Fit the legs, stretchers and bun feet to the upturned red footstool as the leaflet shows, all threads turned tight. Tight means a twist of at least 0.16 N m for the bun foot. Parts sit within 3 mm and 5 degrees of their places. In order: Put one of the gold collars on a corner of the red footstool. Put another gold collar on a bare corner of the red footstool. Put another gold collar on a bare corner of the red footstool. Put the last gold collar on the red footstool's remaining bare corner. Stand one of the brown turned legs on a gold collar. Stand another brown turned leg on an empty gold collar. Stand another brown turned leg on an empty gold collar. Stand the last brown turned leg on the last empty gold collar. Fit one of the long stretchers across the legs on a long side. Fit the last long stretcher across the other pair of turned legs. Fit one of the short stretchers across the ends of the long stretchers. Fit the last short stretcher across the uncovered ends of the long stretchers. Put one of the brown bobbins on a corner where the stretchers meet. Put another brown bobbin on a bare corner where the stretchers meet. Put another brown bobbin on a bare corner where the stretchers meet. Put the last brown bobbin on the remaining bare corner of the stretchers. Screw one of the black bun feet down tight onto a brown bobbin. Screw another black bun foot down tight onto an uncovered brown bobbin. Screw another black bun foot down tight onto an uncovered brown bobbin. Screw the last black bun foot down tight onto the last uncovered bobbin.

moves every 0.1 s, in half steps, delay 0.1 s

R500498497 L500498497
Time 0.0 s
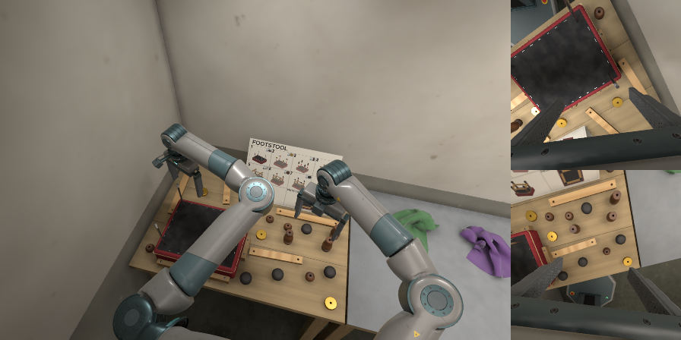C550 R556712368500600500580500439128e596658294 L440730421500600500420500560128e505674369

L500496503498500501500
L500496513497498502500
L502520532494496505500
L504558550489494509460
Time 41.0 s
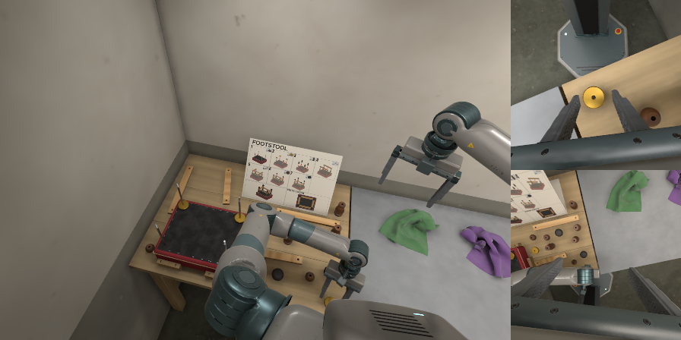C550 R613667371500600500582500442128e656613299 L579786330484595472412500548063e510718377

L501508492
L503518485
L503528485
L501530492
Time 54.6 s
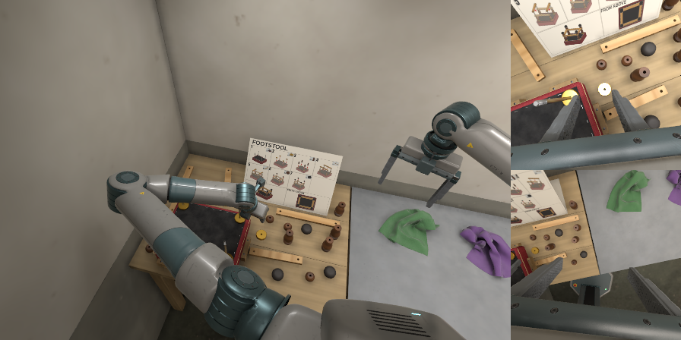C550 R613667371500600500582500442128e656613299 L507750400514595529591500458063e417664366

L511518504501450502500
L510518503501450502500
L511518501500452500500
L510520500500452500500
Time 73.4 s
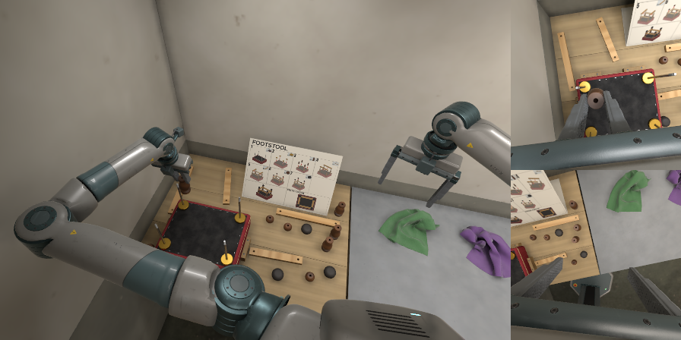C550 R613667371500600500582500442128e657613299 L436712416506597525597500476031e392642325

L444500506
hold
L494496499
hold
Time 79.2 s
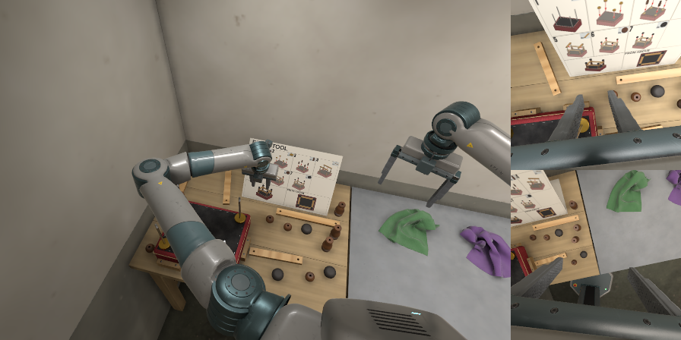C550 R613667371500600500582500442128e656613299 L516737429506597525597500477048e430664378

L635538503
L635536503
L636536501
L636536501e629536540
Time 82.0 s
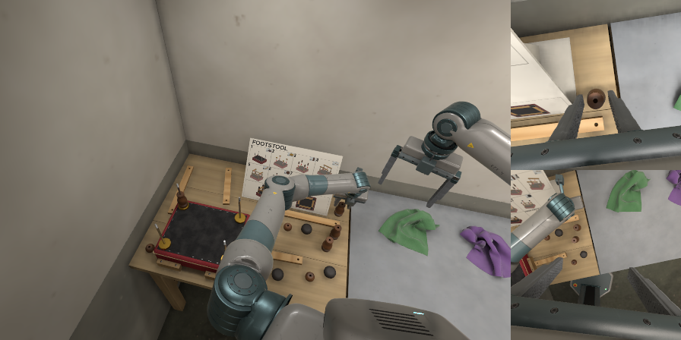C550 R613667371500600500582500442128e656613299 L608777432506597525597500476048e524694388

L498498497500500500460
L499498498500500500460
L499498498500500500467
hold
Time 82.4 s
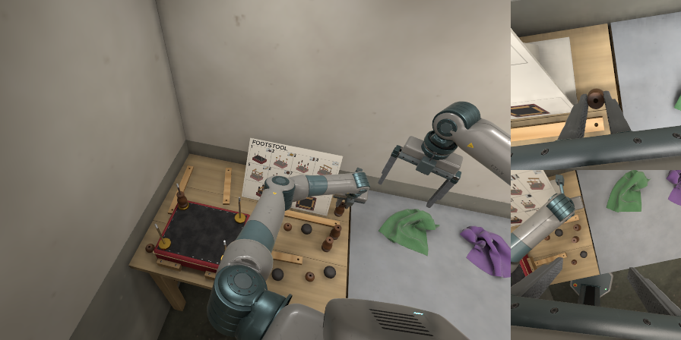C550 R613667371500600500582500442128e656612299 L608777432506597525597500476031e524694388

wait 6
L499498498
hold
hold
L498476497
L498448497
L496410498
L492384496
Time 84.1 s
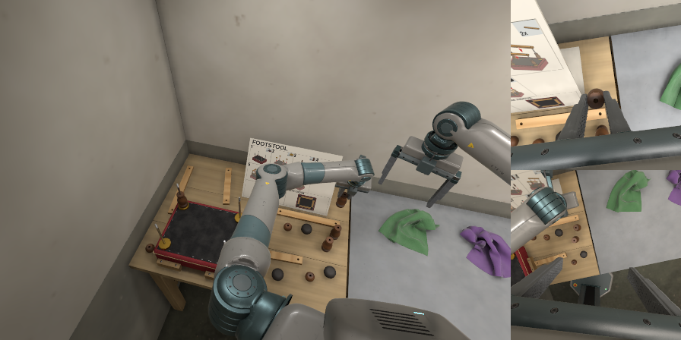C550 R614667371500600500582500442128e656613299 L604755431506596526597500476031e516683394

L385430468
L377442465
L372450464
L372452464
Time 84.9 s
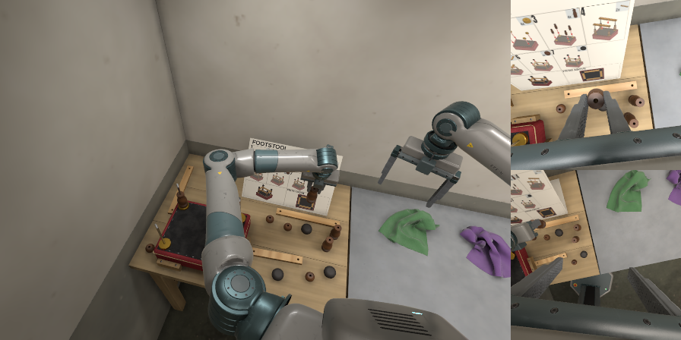C550 R613667371500600500582500442128e656613299 L564733421507596526597500476031e474673396

L373454463e381462467
L372454464
L372452464
L372452464
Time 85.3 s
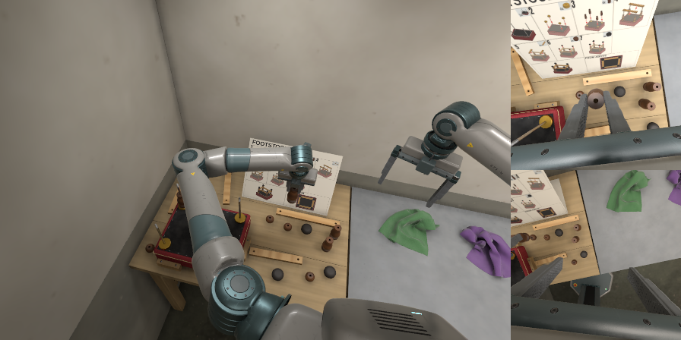C550 R613667371500600500582500442128e656613299 L542726415507596526597500476031e453667391

L373454463
L373454463
L373454466
L373454466
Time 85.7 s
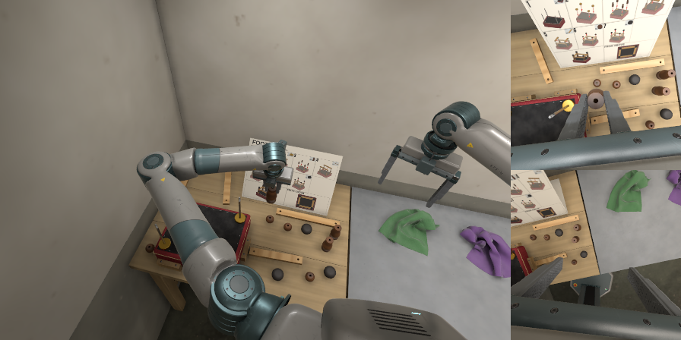C550 R613667371500600500582500442128e656613299 L520718410507596526597500476031e432661380

L372458464
L377466465
L402488470
L435508480
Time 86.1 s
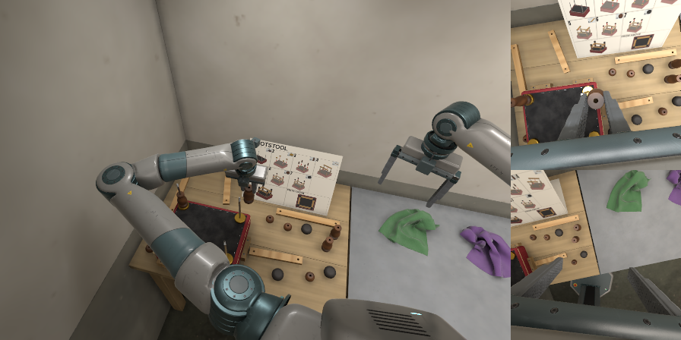C550 R613667371500600500582500442128e656613299 L498711405506597525597500476031e413654363

L467514488
hold
L498502497
hold
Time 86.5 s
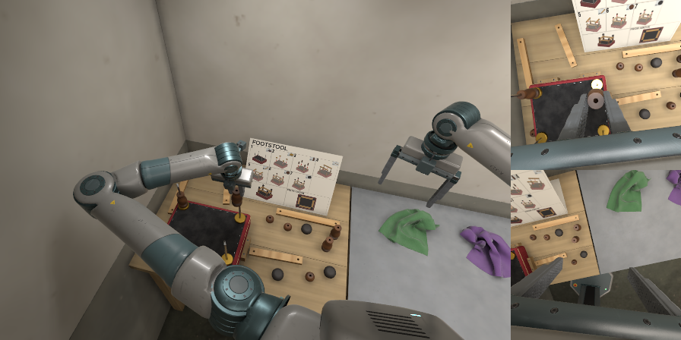C550 R613667371500600500582500442128e656613299 L490713402506597525597500476031e406652354

hold
hold
hold
hold
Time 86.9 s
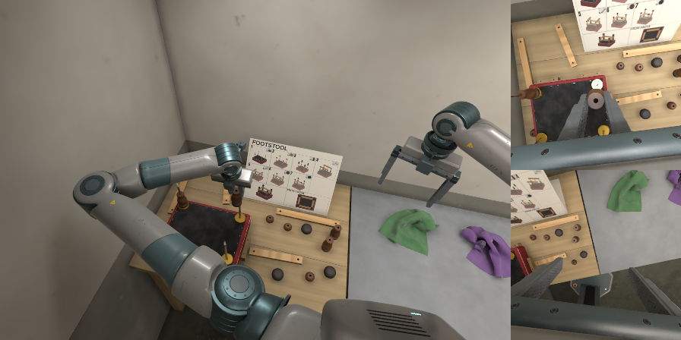C550 R613667371500600500582500442128e656613299 L489713402506597525597500476031e406652354

L503496498
hold
hold
hold
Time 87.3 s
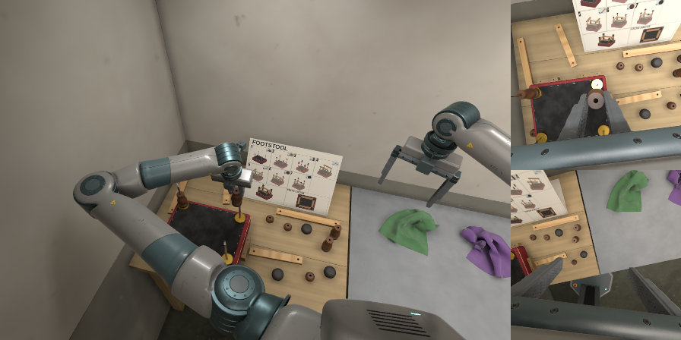C550 R613667371500600500582500442128e656613299 L490713402506597525597500476031e406652354

L505498516
L510498535
L512498541
L512498534
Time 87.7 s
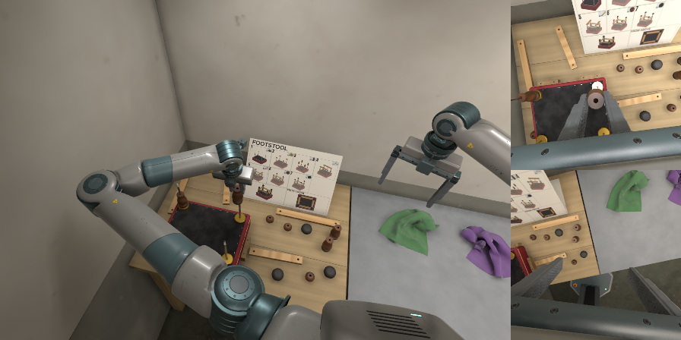C550 R613667371500600500582500442128e656613299 L490713406506597525597500476031e408652356

L507500518
L504504505
L500506497
L499508496
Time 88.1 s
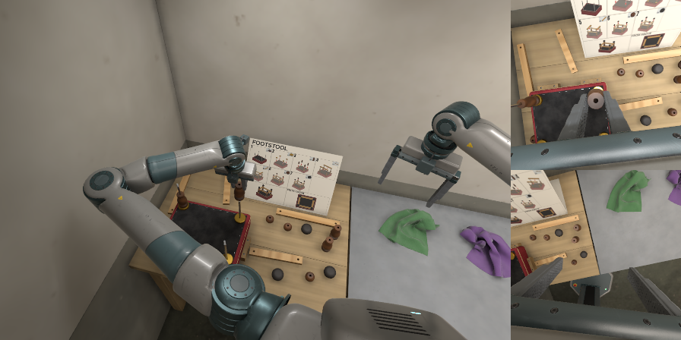C550 R613667371500600500582500442128e656613299 L492714410506597525597500476031e410653359

L500510497
L500512497
L500510497
hold
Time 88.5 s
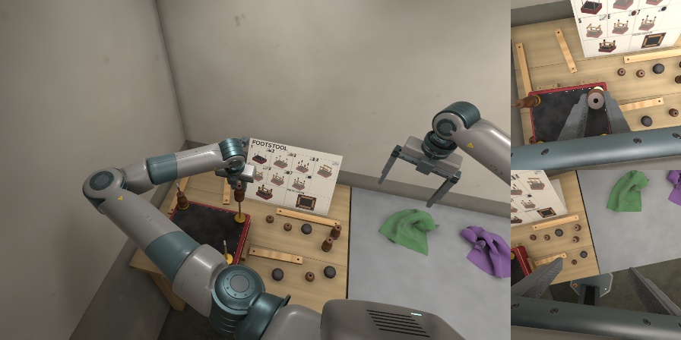C550 R613667371500600500582500442128e656613299 L492716410506597525597500476031e410653359

hold
hold
L500516497
L500540497
L500572497
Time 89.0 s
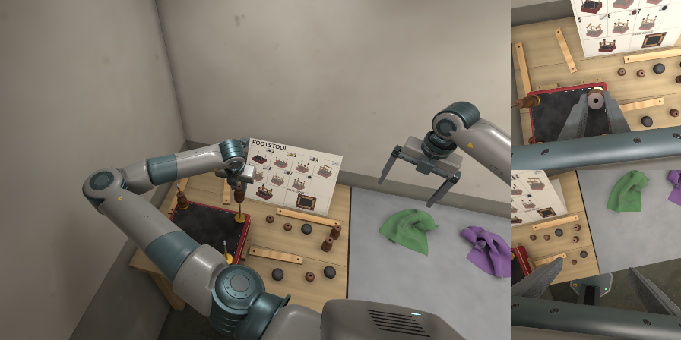C550 R613667371500600500582500442128e656613299 L491717410506597525597500476031e409653358

L500594497
L501618494
L500616497
L500606497
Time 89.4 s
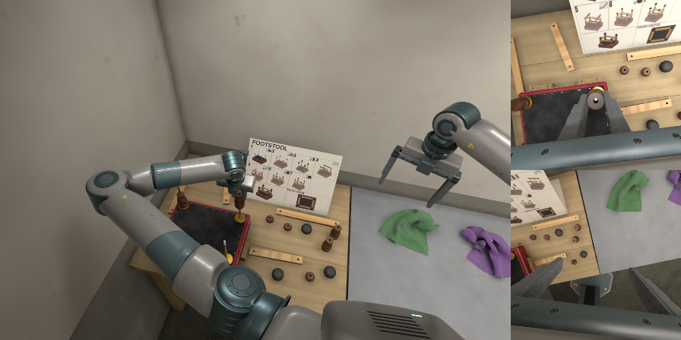C550 R613667371500600500582500442128e656613299 L492732410506597525597500477031e410655359

L501594494
L501570494
L501548494500500500514
L500524497
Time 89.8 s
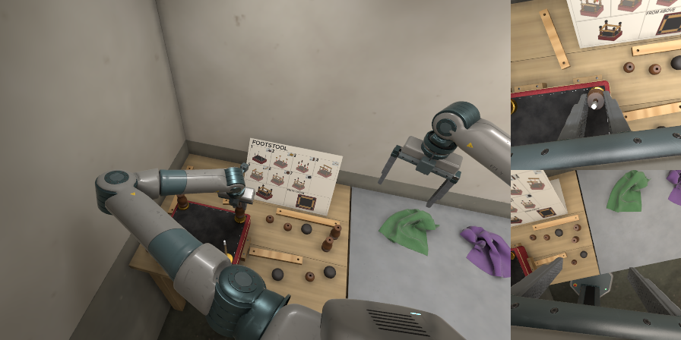C550 R613667371500600500582500442128e656613299 L492749410506597525597500476031e412659362

hold
hold
hold
hold
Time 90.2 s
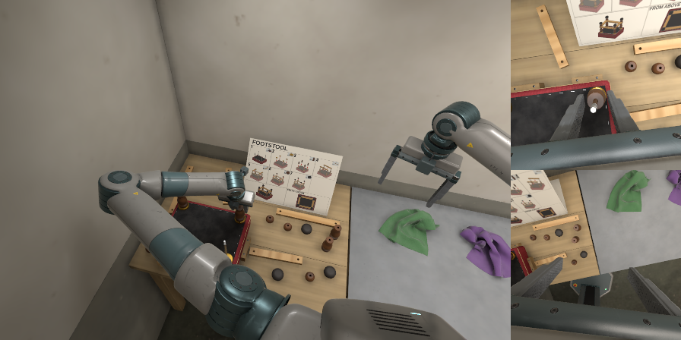C550 R613667371500600500582500442128e656613299 L491753410506597525597500477045e413659362

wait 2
L500472497
L500444497
L500406497
L502380496
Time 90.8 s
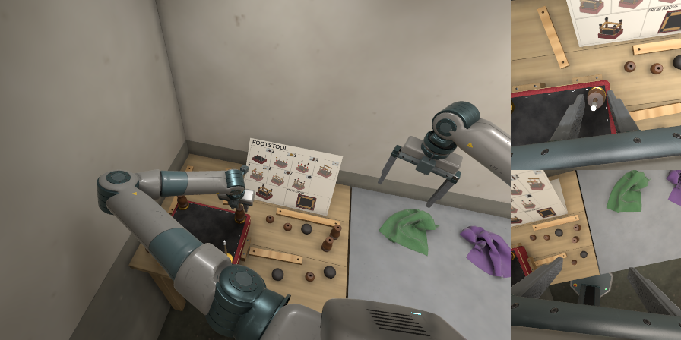C550 R613667371500600500582500442128e656613299 L492749410506597525597500476045e412658362

L509364495500502500500
L523364494500506500500
L558394492500512500500
L595436491500520500503e559518568
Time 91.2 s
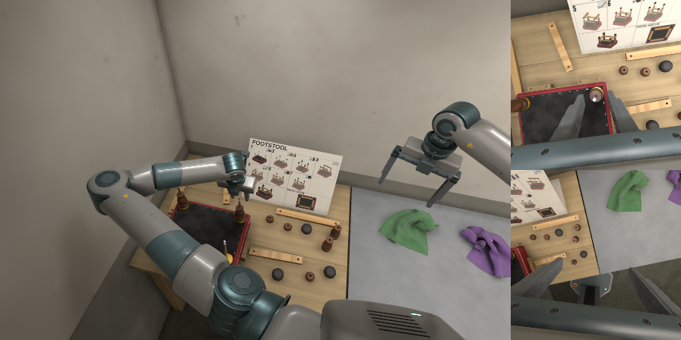C550 R613667371500600500582500442128e656613299 L493728410507597525597500475045e410655360

L621488491500526500500e581528586
L629528489501528502500
L629554489501528502500
L628564488500526500500
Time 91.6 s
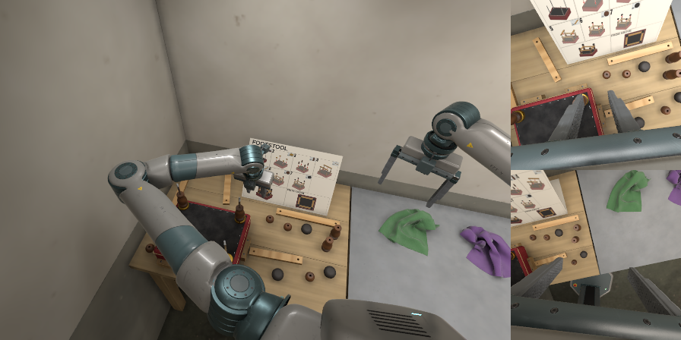C550 R613667371500600500582500442128e656613299 L511722408510597524593500463048e422659372

L627568486500526500500
L626568484500526500500
L627568486502528499500
L628566488500528497500e609550547
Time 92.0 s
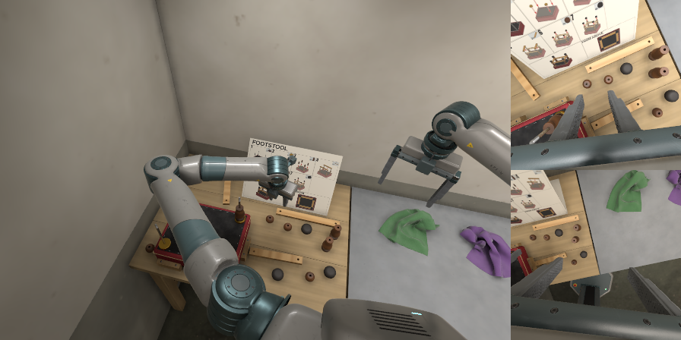C550 R613667371500600500582500442128e656613299 L532734407512597522586501449048e440667384

L625568487500528497500e608548539
L625568487502526499500e613544536
L625568487502526499500e615548529
L628566488502526499500
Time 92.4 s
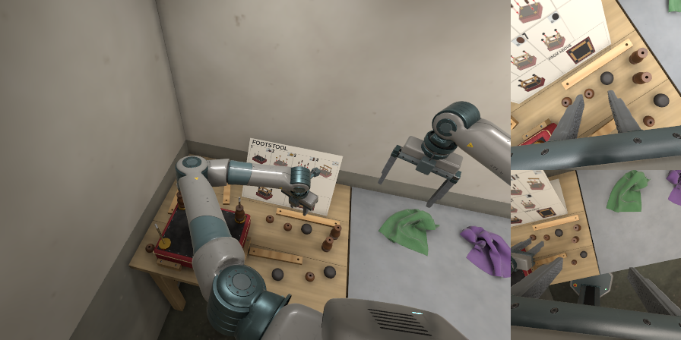C550 R613667371500600500582500442128e656613299 L554746405516597519576500435048e458676391

L625566487502528499500
L625568487502528499500
L625568487502528499500
L622566487502526499500
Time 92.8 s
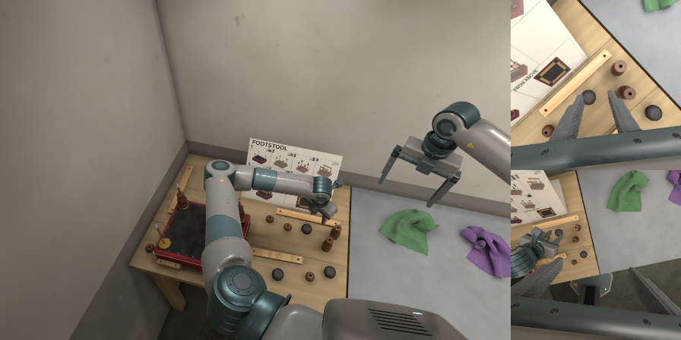C550 R613667371500600500582500442128e656613299 L576758403519597516565500424048e478684394

L607556489502522499500
L582542491502518499500
L549524494
hold
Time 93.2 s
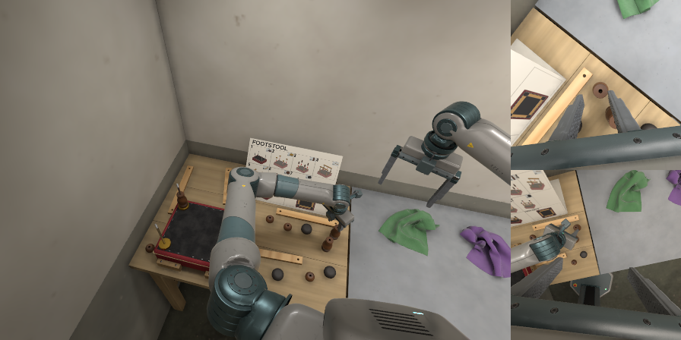C550 R614667371500600500582500442128e656613299 L595769402521597514554500416048e496691393

hold
hold
hold
hold
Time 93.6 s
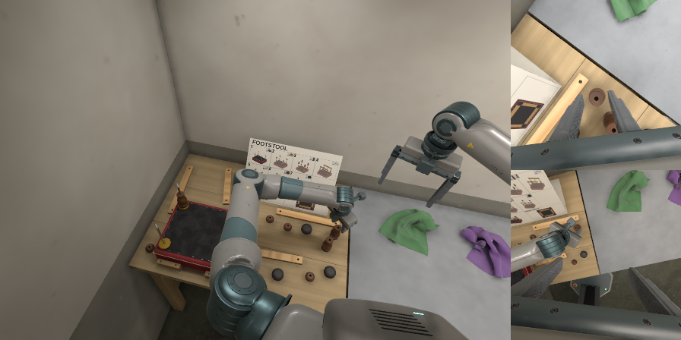C550 R613667371500600500582500442128e656612299 L597770401522597514552500415048e499692393

L500510497
L500524497
L500534497
L500534497
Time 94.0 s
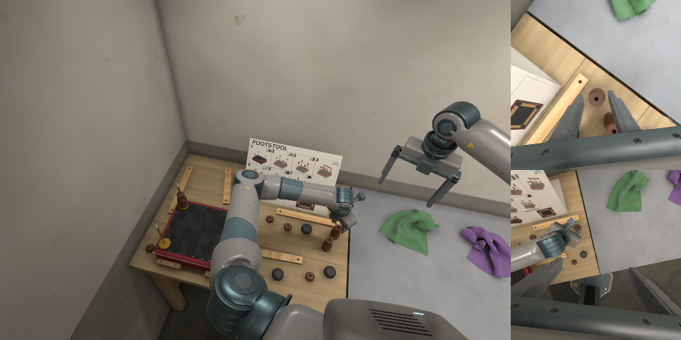C550 R613667371500600500582500442128e656613299 L598772401522597514552500415048e499693393

L500524497
hold
hold
L500498497500500500460
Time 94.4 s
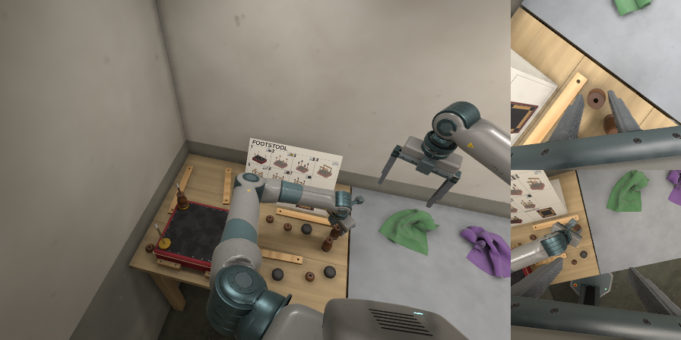C550 R613667371500600500582500442128e656613299 L598777401522597514552500414048e499695392

L500498497500500500460
L500498497500500500470
hold
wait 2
L499474498e501482507
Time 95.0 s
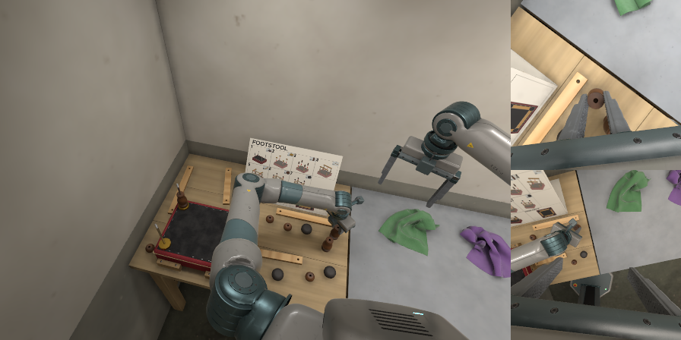C550 R613667371500600500582500442128e656613299 L598777401522597513552500414030e499695392

L499446498
L499406498
L492382493500504500500
L470372488500512500500
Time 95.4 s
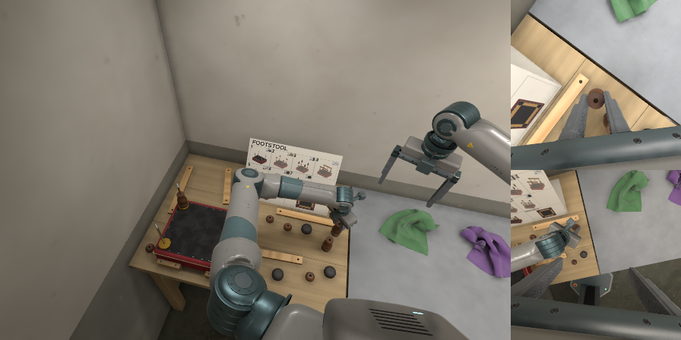C550 R613667371500600500582500442128e656613299 L597767401522597514552500414030e498691393

L444380481500522500500
L416398475498532501500
L397414470498538501500
L383432465498544501500
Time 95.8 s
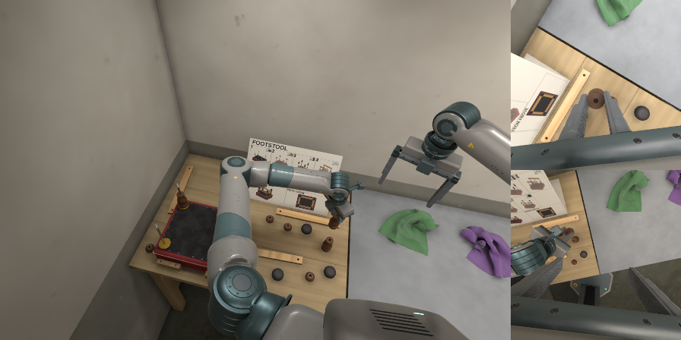C550 R613667371500600500582500442128e656613299 L587748399524596511540501408030e489681396

L376444463498546501500e375452487
L372450461498548501500
L371452460498550501500
L371454460498550501500
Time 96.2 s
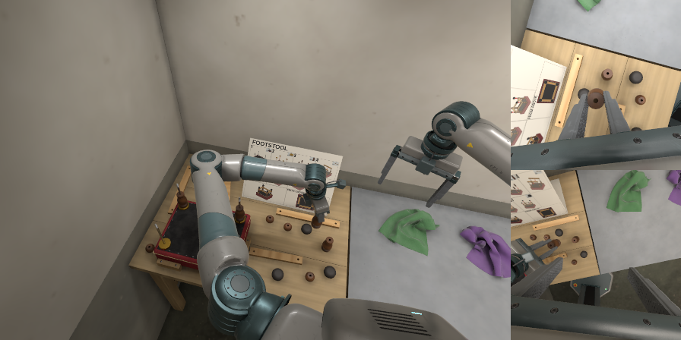C550 R613667371500600500582500442128e656613299 L566738393526596504514501401030e467672395

L371454460498550501500
L371454460498550501500
L369454461498550501500
L369454461498548501500
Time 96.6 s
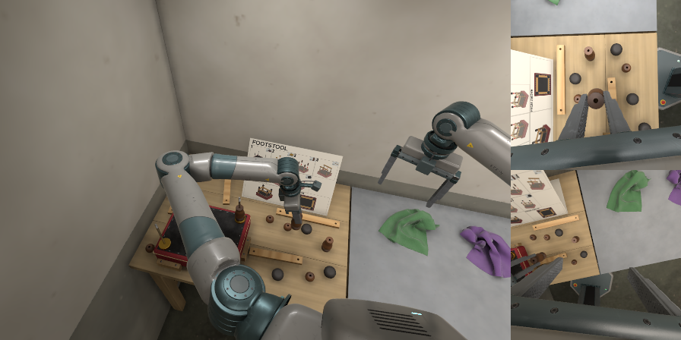C550 R613667371500600500582500442128e656613299 L544730387526596497485501401030e444666387

L369454461498548501500
L369454461498548501500
L369454461498550501500
L368454459500550503500
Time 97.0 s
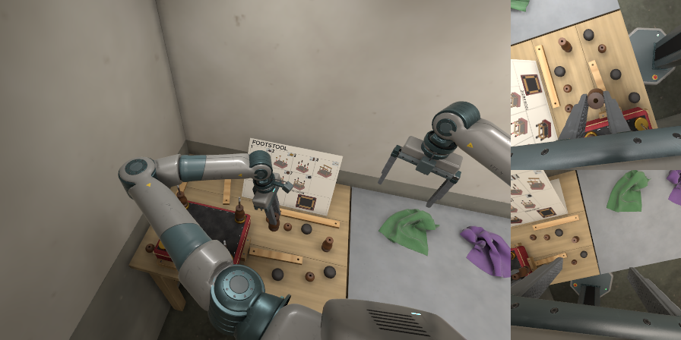C550 R613667371500600500582500442128e656613299 L522723381524596489458500409030e424659374

L369454461501550502500
L366454461498550501500
L368454462498550501500
L368458462498550501500e433480400
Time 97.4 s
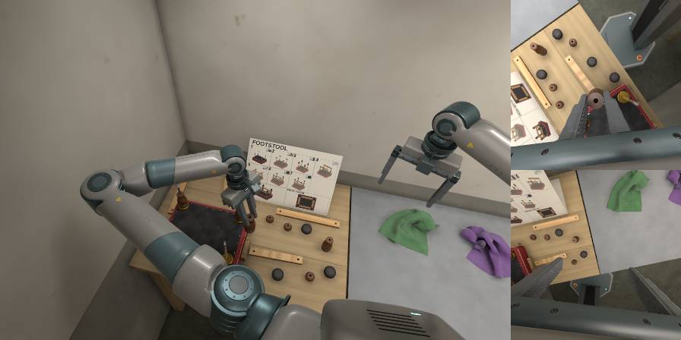C550 R613667371500600500582500442128e656613299 L499715375520597483433501426030e409653357

L373466463498546501500
L400488470498538501500
L430510479498526501500
L463516489
